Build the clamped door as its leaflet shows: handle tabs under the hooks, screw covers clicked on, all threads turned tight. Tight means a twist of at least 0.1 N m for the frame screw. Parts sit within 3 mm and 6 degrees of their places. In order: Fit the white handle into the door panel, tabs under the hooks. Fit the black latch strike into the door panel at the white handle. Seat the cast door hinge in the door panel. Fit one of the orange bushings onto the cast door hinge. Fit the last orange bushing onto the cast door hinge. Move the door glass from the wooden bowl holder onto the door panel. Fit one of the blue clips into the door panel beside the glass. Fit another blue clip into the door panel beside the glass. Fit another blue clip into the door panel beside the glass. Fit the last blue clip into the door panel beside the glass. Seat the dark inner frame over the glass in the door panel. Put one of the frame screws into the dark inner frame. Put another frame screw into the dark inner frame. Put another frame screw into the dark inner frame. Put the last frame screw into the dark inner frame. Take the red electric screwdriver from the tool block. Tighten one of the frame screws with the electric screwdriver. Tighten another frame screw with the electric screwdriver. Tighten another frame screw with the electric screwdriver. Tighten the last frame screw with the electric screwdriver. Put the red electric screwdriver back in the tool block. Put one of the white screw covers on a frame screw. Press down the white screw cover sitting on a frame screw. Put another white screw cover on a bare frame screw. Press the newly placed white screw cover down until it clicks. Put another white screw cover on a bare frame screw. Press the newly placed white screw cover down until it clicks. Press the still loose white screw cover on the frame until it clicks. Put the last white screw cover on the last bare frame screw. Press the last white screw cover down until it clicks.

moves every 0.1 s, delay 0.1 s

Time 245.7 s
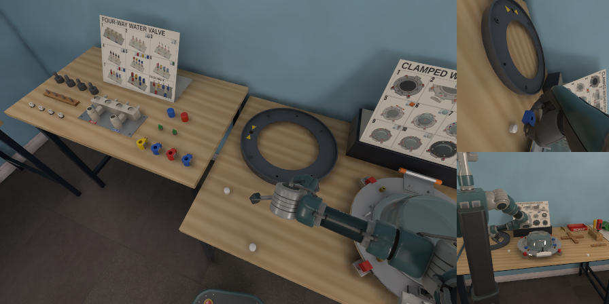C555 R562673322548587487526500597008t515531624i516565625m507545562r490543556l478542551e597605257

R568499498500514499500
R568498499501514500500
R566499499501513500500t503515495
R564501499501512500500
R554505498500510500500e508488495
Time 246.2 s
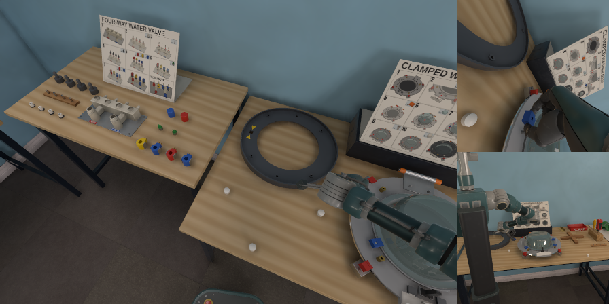C555 R597673322544587476549500587008t515531624i516565625m507545562r490543556l478542551e608595249

R542508498500508499500
R526508499500505499500
R512508499
R503504500501501500500
R500501499
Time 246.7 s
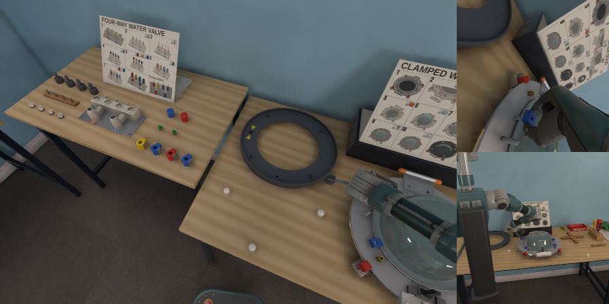C555 R617678321540586470559500581008t516531624i516565625m507545562r490543556l478542551e609593247

hold
R499499499
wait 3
R498499500t501515496
hold
hold
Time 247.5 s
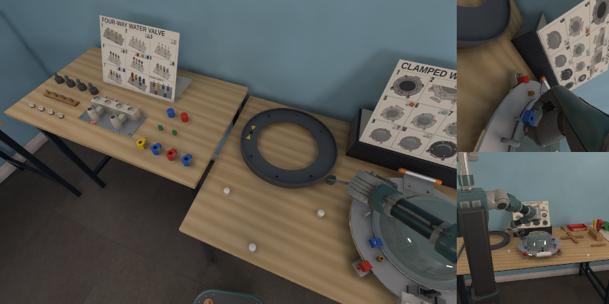C555 R617678322540587471560500580008t516531624i516565625m507545562r490543556l478542551e610593247

hold
R499501499
R499503498499499499500
R500505497498499499500
R500506497498499499500
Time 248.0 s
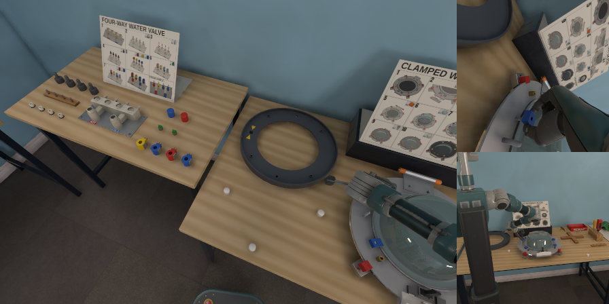C555 R617679321541586470559500581008t516531624i516565625m507545562r490543556l478542551e609594248

hold
hold
hold
R499500499
R499501499
R499503499
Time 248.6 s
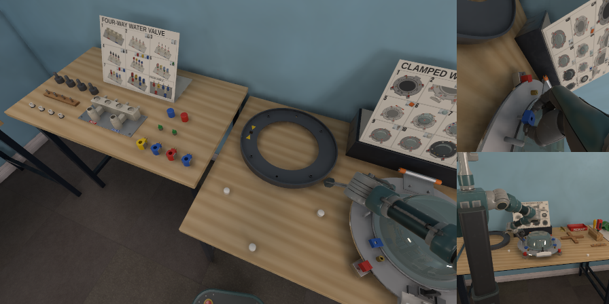C555 R617680321542585469559501581008t516531624i516565625m507545562r490543556l478542551e609595248

R499504499
R499504499
R499504499
R499504499
R499504500
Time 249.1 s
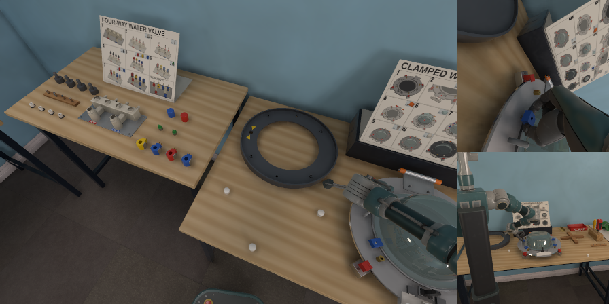C555 R617683321542585469559501581008t516531624i516565625m507545562r490543556l478542551e608596248

R499504500
R499504499
R499504499
R499504499
R498503499
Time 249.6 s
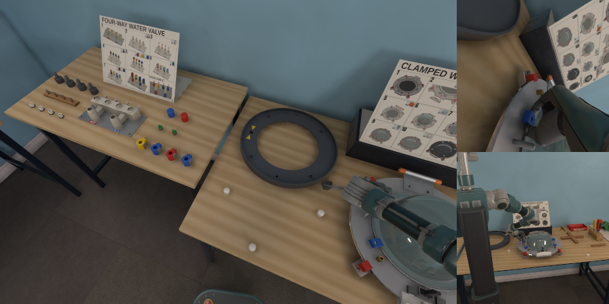C555 R617685321542585469559501581008t516531624i516565625m507545562r490543556l478542551e607597249

R499499499
hold
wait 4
Rt501513496i502487496
R499498500t500505499i500494499
Rt500499500i500501500
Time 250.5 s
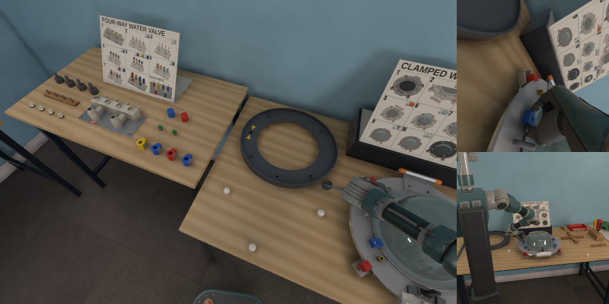C555 R618685321542585469559501581008t515531624i516565625m507545562r490543556l478542551e607597249

R499498500t500499500i500501500
R499498500t500499500i500502500
Rt500498500i500502500
R499498499t500497500i500503500
Ri500501500
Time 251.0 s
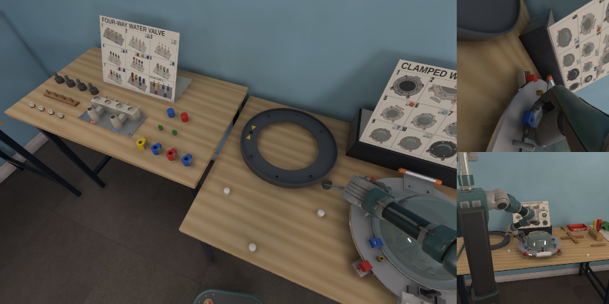C555 R617685321542585469559501581013t515528625i516567625m507545562r490543556l478542551e607597249

R499499499t500497500m500499502r500499502l500499501
Ri500501500m500499506r500499504l500498504
Rt500498500l501498506
R498496500m500500506r500499506l500500504
R496492501i499501500m499500506l500500502
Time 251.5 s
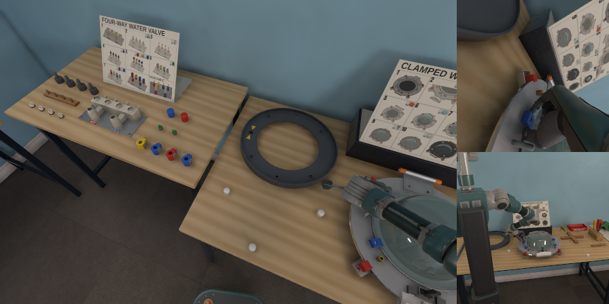C555 R618685321542585469559501581016t515525625i516569625m507544567r490542559l478540554e607597249

R491487504501500501500m499500505r500499505l500500502
R485485507501501502500r500500502
R473486514502501504500m500500502r500500502
R462489519503502505500l500500502
R454493522504502506500
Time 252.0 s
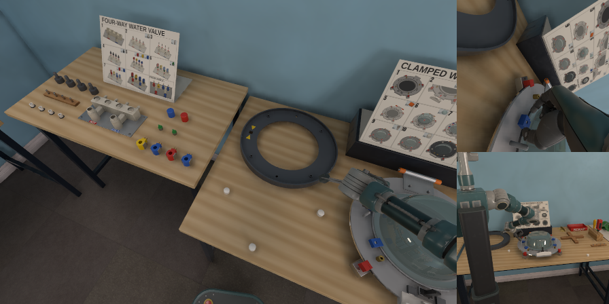C555 R611679325539587470559501581018t515524624i515571625m506543573r490541565l478540558e607597250

R453496523504502507500
R461499518504502506500l501499501e486509516
R473499512503502504500e491505512
R487499506
R495500501500500501500
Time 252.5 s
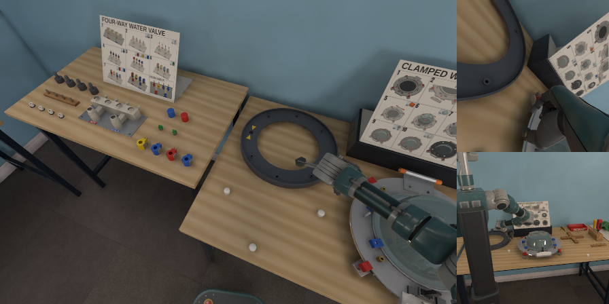C555 R591677335528593475562502578018t515524624i515571625m506543574r490540566l479539560e600602258

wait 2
R499499499
hold
Rt500499500i500501501m500500501
Rt500491502i501509502m500500509
Rt500479502i502521502m498513534
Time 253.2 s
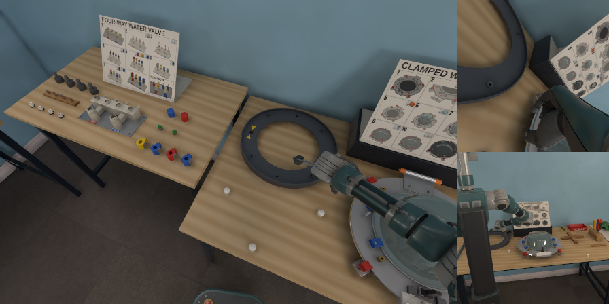C555 R590677335527593475562503578019t515523625i515572626m506543575r490540566l479539560e599602259

Rt500471500i505529499m497541548
Rt500473497i506523498m498554541
Rt500483496i507515496m502550518
Rm503528502
Rm502513499
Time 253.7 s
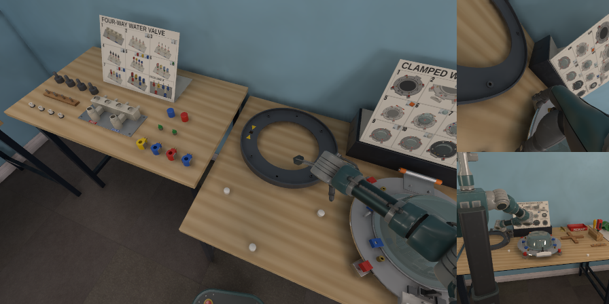C555 R590677335528593475562503578095t515490624i522602626m505598626r490540566l479539560e599602259

hold
hold
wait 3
R493500502501500501500t500506502i500501500m500499500
R486501506502501502500t500507502i500497500m500495500
R473503512503501504500
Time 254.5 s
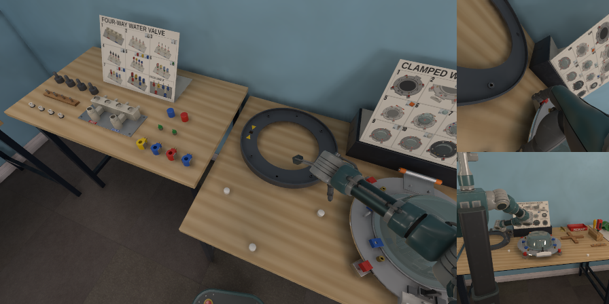C555 R588678336526593476562503578096t515490624i523602626m506606626r490540566l479539560e599602259

R463504518504502505500m500496500
R452506523505502507500i500501500m500501500
R446507526506503508500t500505501i500499500m500498500l500500499e469513523
R444507528506503509500t500501500i500499500l500501500e466511524
R444507528507503508500t500502500i500499500m500499500l500501500e464511523
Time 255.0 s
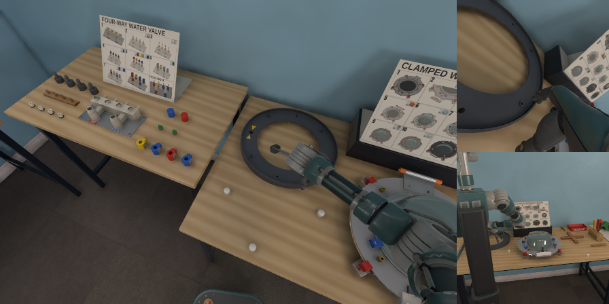C555 R566681347514597482565504576088t515497625i523599626m506601626r490540566l479539559e588609267

R444507527507503508500t500507501i500497501m500496500r500500498l500500498e462511521
R444507526507503508500t500499500i501500500m500499500r500500501l500499500e460508520
R449506524506503508500t500497499r500500501e462505518
R457506520505502507500i500502499l500500501
R469504515504501505500
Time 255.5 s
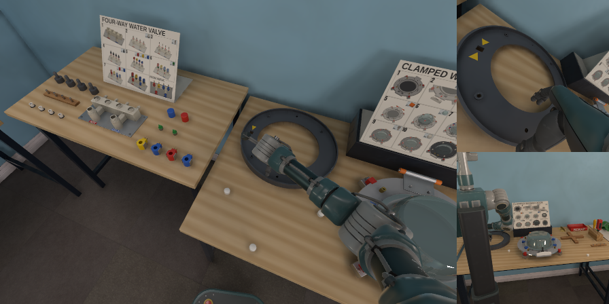C555 R538685361499600492568507573086t515497625i524598626m506599626r490540566l479539559e568613278

R480502509503501503500
R491500503
R497499500501500500500
hold
hold
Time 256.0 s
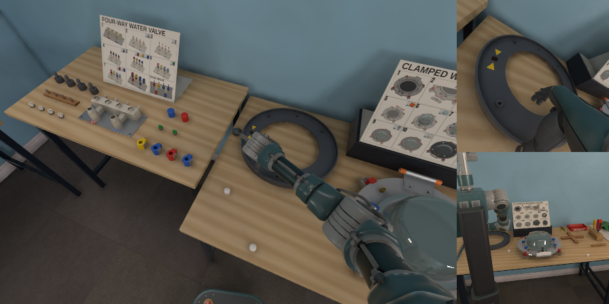C555 R531686365495600495569507572088t515495624i524599625m506599626r490540566l478539559e561614281

hold
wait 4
R498505499
R498510499501500501500
R497515499
R498516499
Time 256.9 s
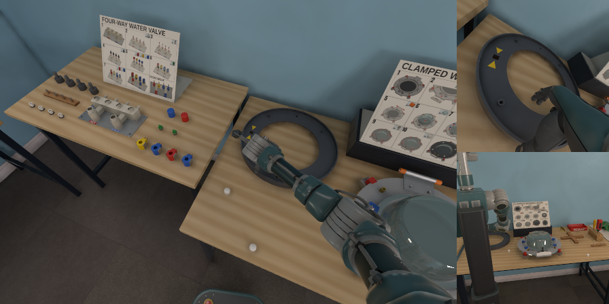C555 R530689365494600496569507572088t515495624i523599625m506599626r490540566l478539559e560614280

R498514498
R499510499
R499505499
hold
hold
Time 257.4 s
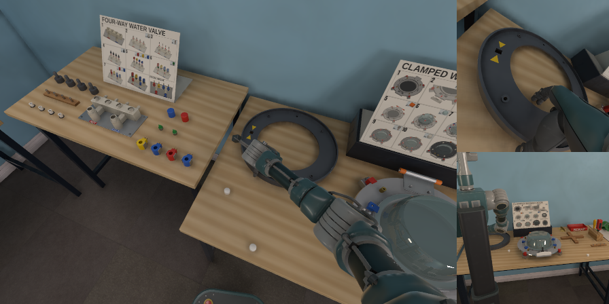C555 R530694365494600496569507572088t515495624i523599625m506599626r490540566l478539559e557616280

hold
R499501499
R499503499
R499504499500500501500
R500504499
R500504500
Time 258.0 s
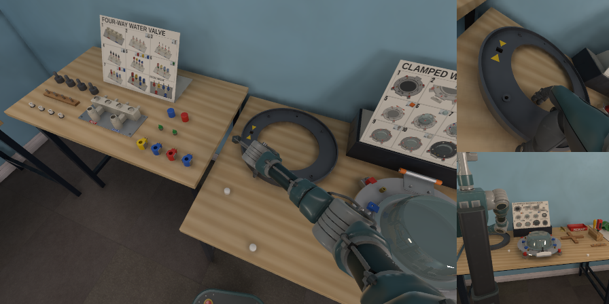C555 R530696365493600496569508572088t515495624i523599625m506599626r490540566l478539559e556616280

R499504500
R499499499
Rm501501500
hold
hold
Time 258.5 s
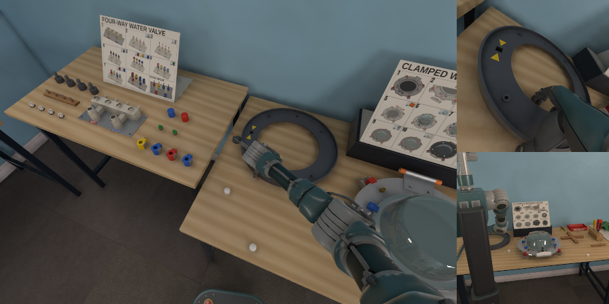C555 R530696365493600496569508572088t515495624i523599625m506599625r490540566l478539559e556616280

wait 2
R499501499t500504500i500496500m500497500
R499502499t500506500i500495500m500495500
Rt500506500i500495500m500495500
Rt500506500i500495500m500494500
Rt500506500i500495500m500494500
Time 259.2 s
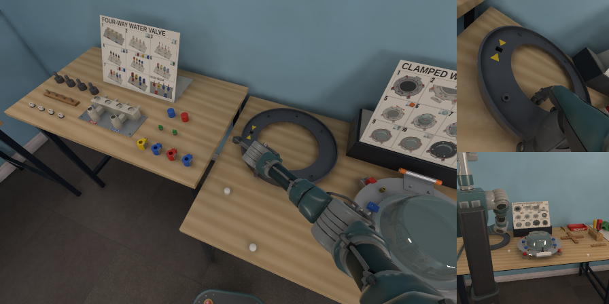C555 R530697365493600496569507572079t515501624i523594625m506597625r490540566l478539559e555616281

Rt500501500i500495500m500494500
Ri500495500m500494501
Ri500495500m500495501
Ri500495500m500495501
Ri500495500m500495500
Ri501500500m500495500
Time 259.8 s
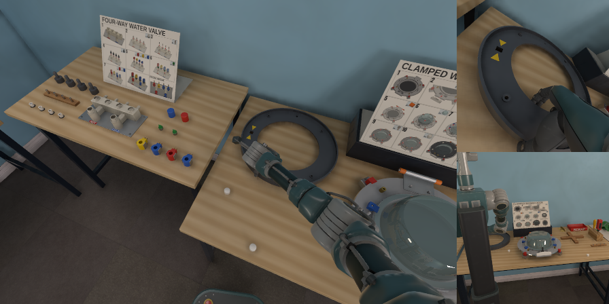C555 R530697365493600496569507572070t515502624i523585625m506590625r490540566l478539559e555616281

Ri500501500m500495500
Ri500501500m500495500
Rm500495500
Rm500495500
Rt500502500m500500501
Rt501514501i500494500m500495500r500500498l500500499
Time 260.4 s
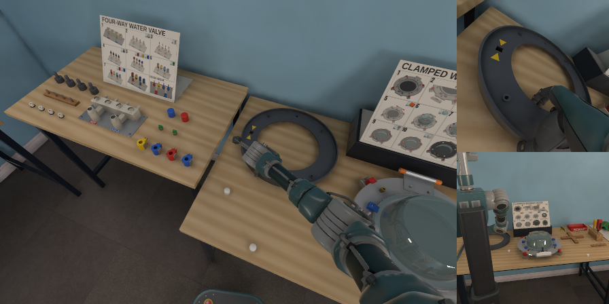C555 R530697365493600496569507572067t515502624i524585625m506584625r490540566l478539559e555616280

Rt501526499i499488499m500490498r500500497l501500497
Rt502535496i499483498m500484496
R499498499500500499500r500500497
R499495499501500498500t502534495i499482498m499484497r500500497l501500498
R498491499503499498500l501500498
R498487499504499497500r500500497l500500498
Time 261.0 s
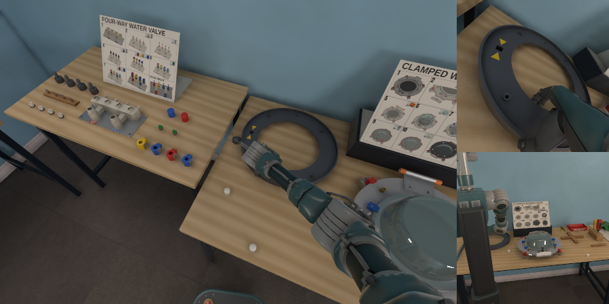C555 R530697364494600496569507572062t515506624i524584625m507582625r490540562l479539556e555616280

R499485499504500496500r500500497l500500498
R498484500505500495500
R498482500506500495500r500501497l500501498
R499484499506500495500
R499488499505500495500
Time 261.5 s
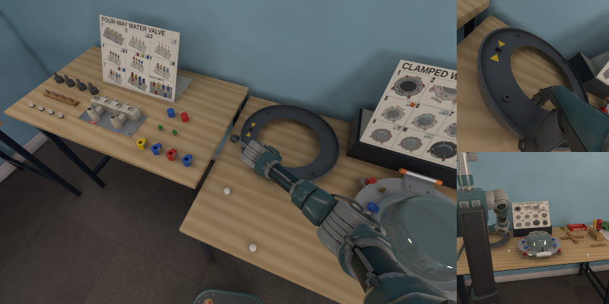C555 R530691364497600500569502573063t514505624i524584625m506583626r491540559l479539553e559616278

R499491499r499501499l500501499
R498494500503500496500
R499496500
Rm500483495r500501499l500501499
R499497499504500497500
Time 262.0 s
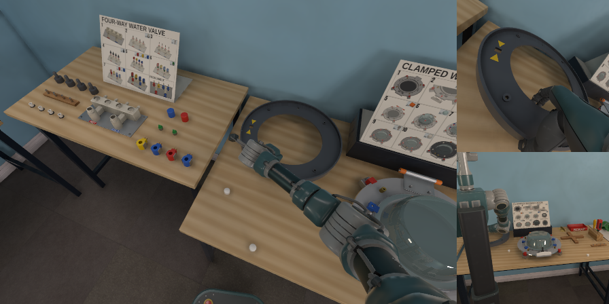C555 R530688364500600502569499573063t514505624i524584625m506583626r490542557l478541552e559616278

hold
R500497499504500496500
R500497499504500496500
Rt505534495r500501500
hold
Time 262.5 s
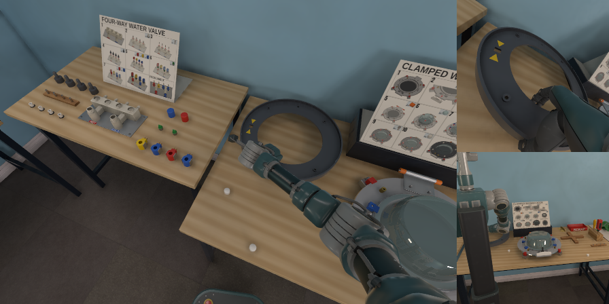C555 R530687364501600504569497573063t514505624i524584625m507583626r490542556l478542551e559616278

R499497499503500497500
hold
R499496499
R498493498503499497500
R499489496503497497500
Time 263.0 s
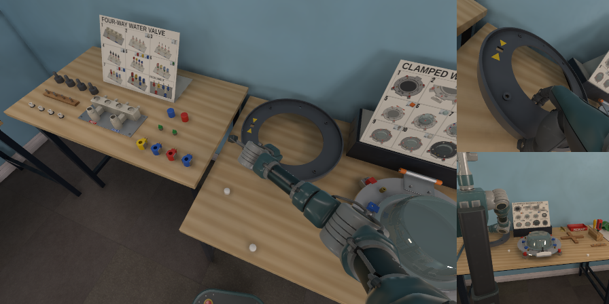C555 R530687364501600504569496573063t516505624i524584625m507582626r490543556l478542551e560616278

R499485492503495497500
R499483488502492497500t501534496m499484495
R498481484502489497500
R499479482502487498500e529494490
R499478480502485498500
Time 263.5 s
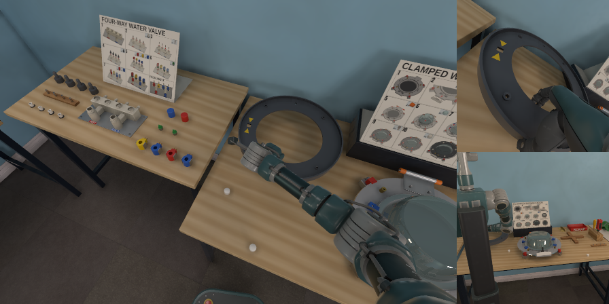C555 R530681360501600504560496580063t516505624i524584625m507582626r490543556l478542551e567616274

R499478480502484498500
R499479480501483498500
R499479481501483498500
R500479481502483498500
R500479482502483498500
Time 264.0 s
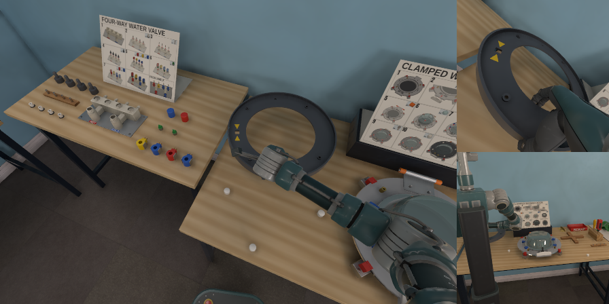C555 R530671350500600503534497594063t515505624i524584625m507582626r490543556l478542551e583611268

R500479483502483498500
R500479484502483499500
R500479484502484499500
R501479485503484499500
R500479487503483500500
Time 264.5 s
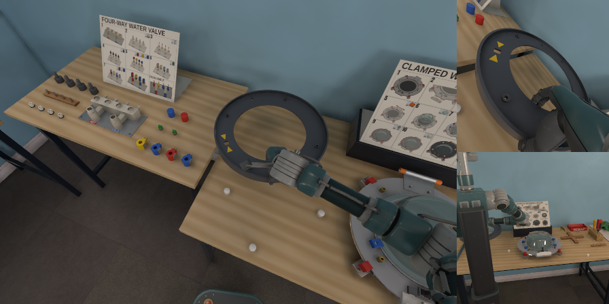C555 R530661341501600501504499600063t514505624i524584625m507582626r490543556l478542551e595604264

R500479488502483500500
R500479489502484500500
R500479490503485500500t505535496
R500481491503486500500
R499484492502488500500e513482496
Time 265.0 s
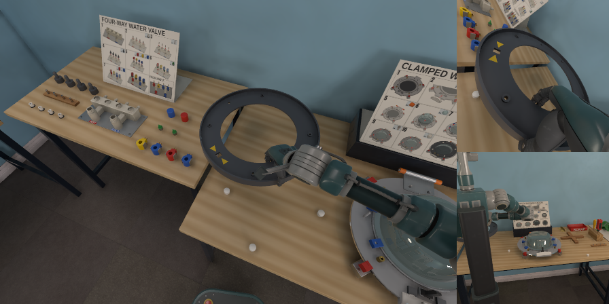C555 R531651335501600500475500597063t514505624i524584625m507582626r490543556l478542551e604594261

R499487494502491501500e511485496
R499490496503494501500
R499494498504497501500
R499495499504498503500
hold
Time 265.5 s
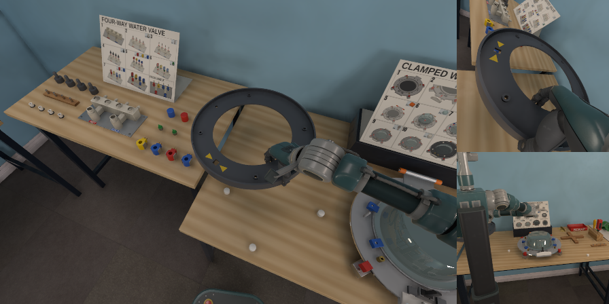C555 R531647332502600500460501592063t515505624i524584625m507582626r490543556l478542551e607588261

R499497499504500503500
R498498499504501503500
hold
R499497500503500502500
hold
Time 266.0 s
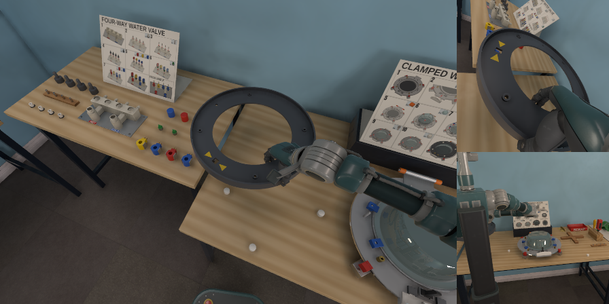C555 R531646332499600500460500592063t516505624i524584625m507582626r490543556l478542551e608588260

R499497499504500502500
hold
R499497499
hold
B500498499
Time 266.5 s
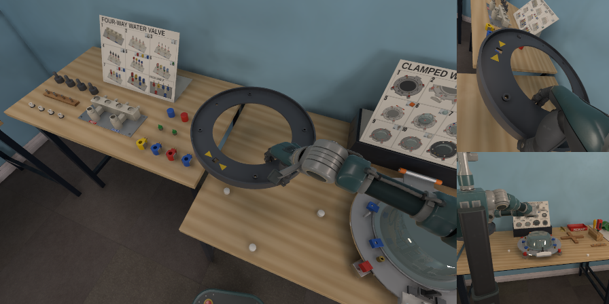C555 R531646332499600500460499592063t516505624i524584625m507582626r490543556l478542551e608588259

B499494498
B498489497
B498484496
B498479494
B497474493
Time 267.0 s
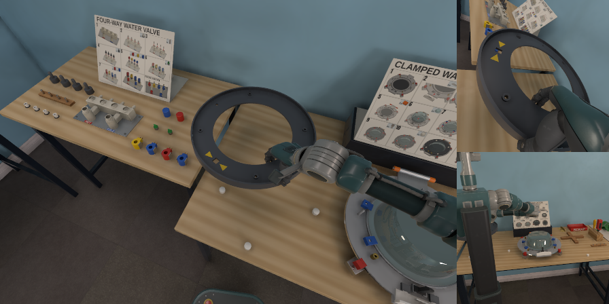C555 R532646332499600500460499592063t516505624i524584625m507582626r490543556l478542551e608588260

B496471492
B495467491
B495464490
B495460489
B495457488
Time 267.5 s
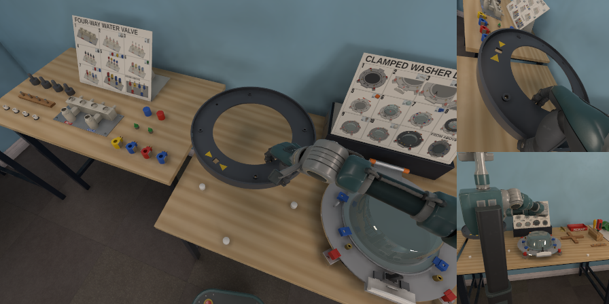C555 R532646332499600500460499592063t516505624i524584625m507582626r490543556l478542551e606588260

B494454488
B493452487
B493450486
B493448485
Rt502535495i499483498 B493447485
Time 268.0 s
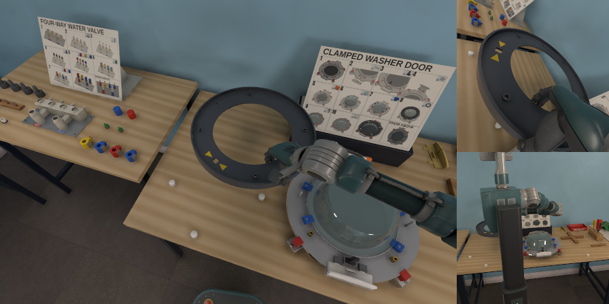C555 R531646332499600500460499592063t516505624i524584625m507582626r490543556l478542551e605588260

B492446485
B492445485
B492445485
B493446485
B493447485
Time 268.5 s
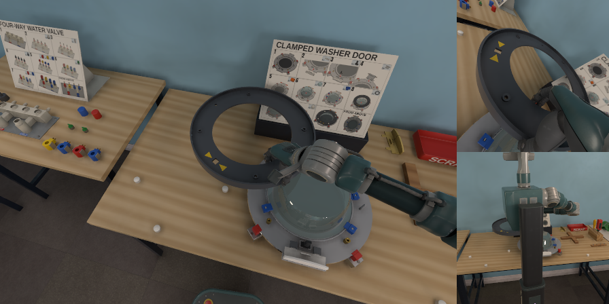C555 R531646332499600500460499592063t515505624i524584625m507582626r490543556l478542551e605588261

B493447486
B493449486
B493451486
B493453487
B494455488
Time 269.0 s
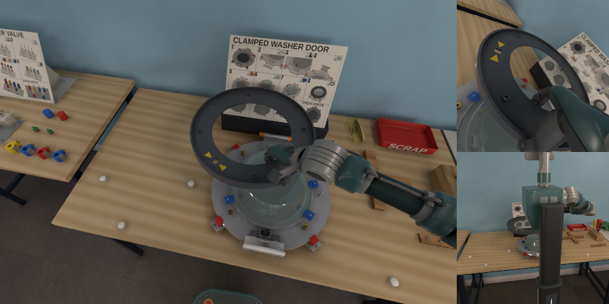C555 R531646332499600500460499592063t515505624i524584625m507582626r490543556l478542551e605588261

B495459489
Rm499483494 B495462489
B495466491
B496469492
B497473493
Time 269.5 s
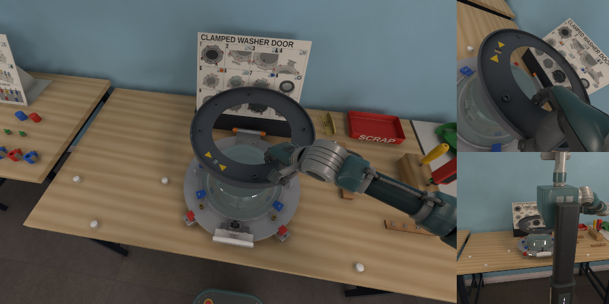C555 R531646332499600500460499592063t515505624i524584625m507582625r490543556l478542551e606588260

B497477493
B498482495
B498487496
B499492498
hold
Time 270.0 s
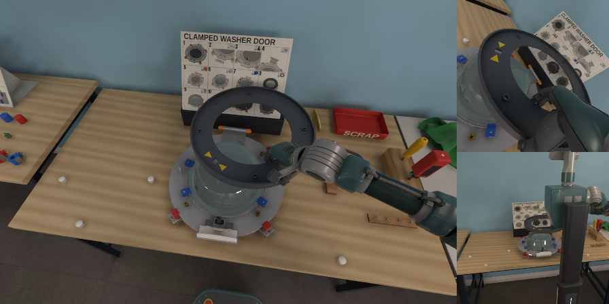C555 R531646332499600500460499592063t515505624i524584625m506582625r490543556l478542551e607588260

hold
hold
hold
hold
hold
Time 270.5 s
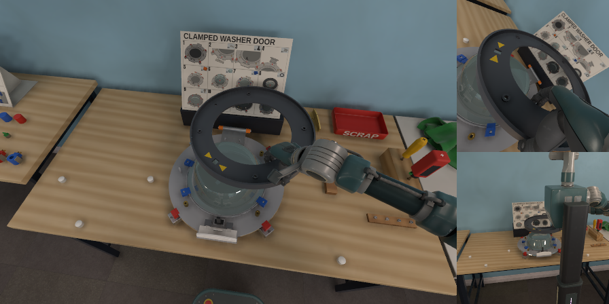C555 R531646332499600500460499592063t515505624i524584625m507582625r490543556l478542551e608588259

R499498498504499501500
R498499498503497501500
R499500497503495501500
R500501496503492501500
R500503494503490501500
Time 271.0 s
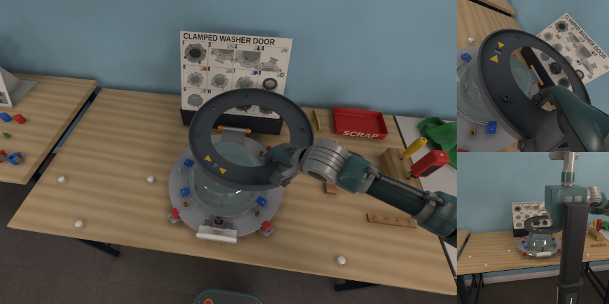C555 R531647332499600500455500589063t515505624i524584625m506582625r490543556l478542551e608588259

R500505493503487502500
R500506493503485502500
R500506493503484501500
R499507493503483501500
R498507494502483501500
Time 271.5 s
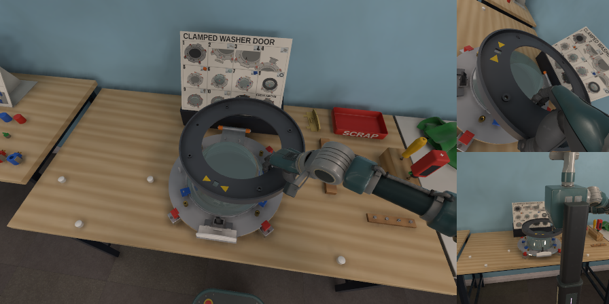C555 R532651328500600499434501575063t515505624i524584625m506582625r490543556l478542551e610585259

R498508494502484502500
R497509495502485502500
R497512495502487502500t505534496
R497514496502490502500
R497515497502493503500
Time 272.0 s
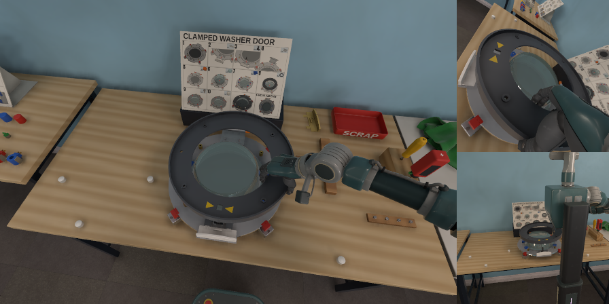C555 R532659326503600499416503554063t515505624i524584625m507582625r490543556l478542551e609584262

R497514498502496503500
R498511498502498503500
R498506498
R498502498
hold
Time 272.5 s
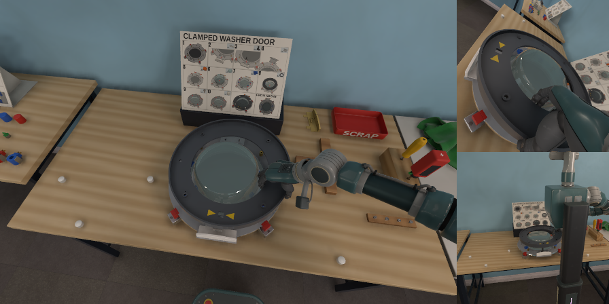C555 R532665326503600499414503550063t516505624i524584625m507582625r490543556l478542551e608586262

R498498498t502535495
R498497499502500504500
R498497499501500504500
hold
hold
